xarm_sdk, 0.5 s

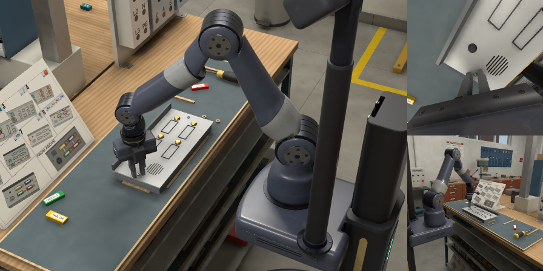R 471 151 60, -1 0 -100, -61 -79 1, 15. Base. Camera -330 1218 1293, 37 -67 -64, -88 -47 -2
arm.set_servo_cartesian([470.7, 150.6, 59.6, 179.6, 0.3, -37.4])
arm.set_gripper_position(114)
base.move(0.0, 0.0, 0.0)

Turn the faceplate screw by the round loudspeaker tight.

arm.set_servo_cartesian([470.3, 150.5, 59.2, 179.9, 0.4, 25.2])
